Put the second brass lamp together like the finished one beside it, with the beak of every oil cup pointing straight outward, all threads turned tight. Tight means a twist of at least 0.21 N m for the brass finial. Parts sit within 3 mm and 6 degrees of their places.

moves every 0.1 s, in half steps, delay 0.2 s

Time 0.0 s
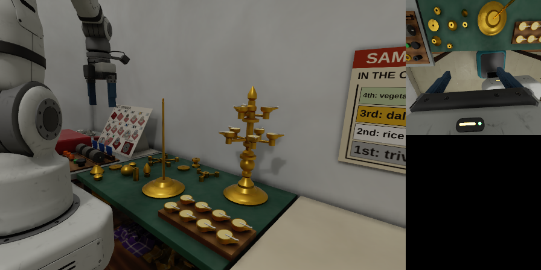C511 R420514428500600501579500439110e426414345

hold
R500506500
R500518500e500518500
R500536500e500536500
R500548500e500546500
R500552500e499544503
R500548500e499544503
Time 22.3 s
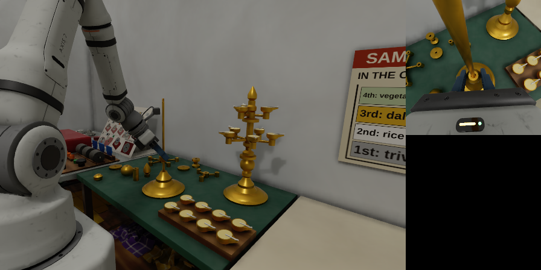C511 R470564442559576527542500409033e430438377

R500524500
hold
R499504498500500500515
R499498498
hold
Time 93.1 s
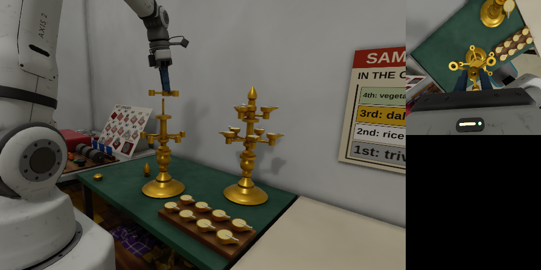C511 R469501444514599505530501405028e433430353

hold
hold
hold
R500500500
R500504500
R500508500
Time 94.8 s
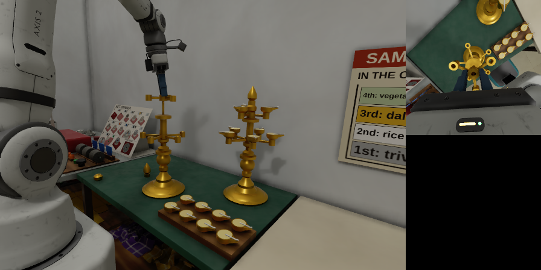C511 R468505441515599505528500404028e433430351

R500546500
R500544500
R500534500
R500524500
R500510500
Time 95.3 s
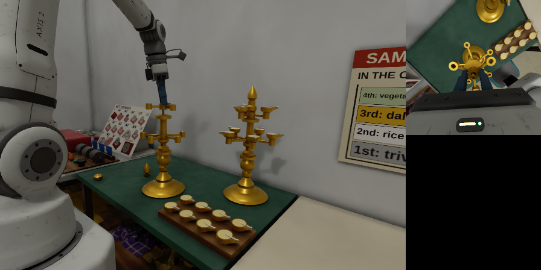C511 R468514441515599505528500404028e433430353

R499504498500500500515
hold
hold
hold
hold
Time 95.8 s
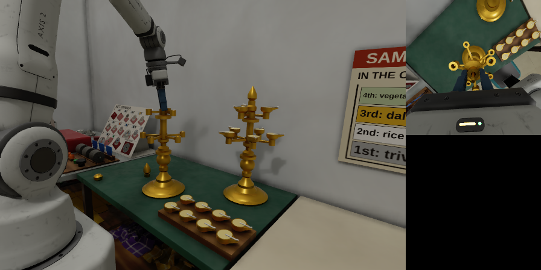C511 R468518441515599505528500404034e434431354

hold
R493484500
R480470498501500497500
R457466499502500492500
R434472501503500486500
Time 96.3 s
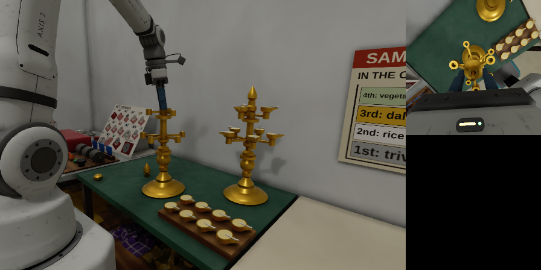C511 R467516441515599505528500404043e433430353

R415490508504500483500
R406508516504498481508
R407530525506496480500
R413550531507494481500
R424568529507494484500
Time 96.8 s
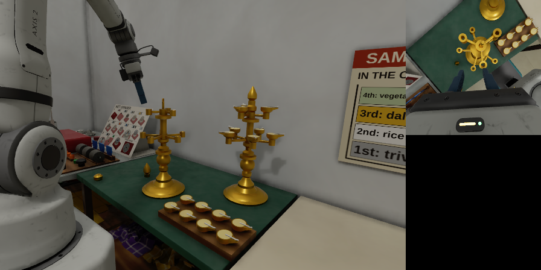C511 R448513443529595508529500404049e428429349

R432578523505494485500
R437584520505496485500
R438586518506496487500
R439586519506496487500
R439586519504496488500
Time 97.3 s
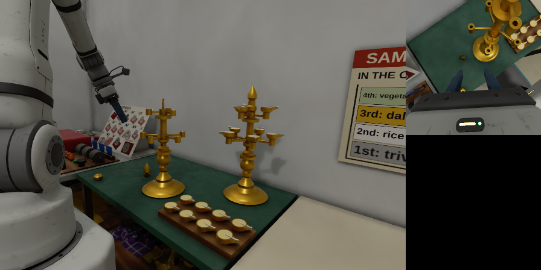C511 R429532450542589515533500406051e421432361

R437586520504496488500
R437586520506494487500
R439586519506494487500
R441584518506496487500
R445578518505496490500
